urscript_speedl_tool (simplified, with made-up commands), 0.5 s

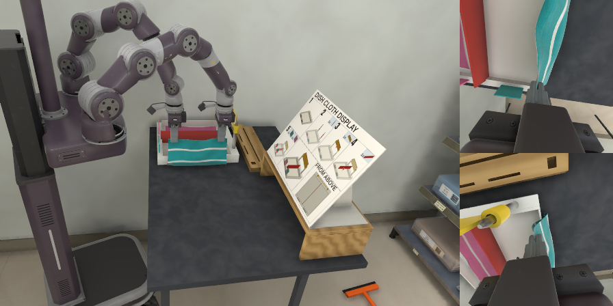R 25 654 1192, -1 100 -1, 20 -1 -98, 2. L -164 654 1155, 1 100 -1, 19 -1 -98, 2. Base. Camera 767, 5 52 85, 100 -9 0

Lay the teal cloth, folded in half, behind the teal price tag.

right: speedl(in_tool([0.002, -0.124, 0.087, 0.00, 0.00, 0.00]), a=5)
right: rq_move(244)
left: speedl(in_tool([-0.002, -0.129, 0.088, 0.00, 0.00, 0.00]), a=5)
left: rq_move(244)
set_base([0.000, 0.000, 0.000])
